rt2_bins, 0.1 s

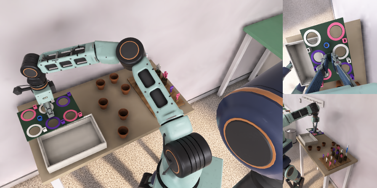R 616 -135 128, 1 -1 -100, 75 -66 1, 13. Base. Camera 117 355 1018, 13 -63 -77, -96 -28 7

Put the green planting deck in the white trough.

0 112 135 128 128 128 126 242 128 128 128
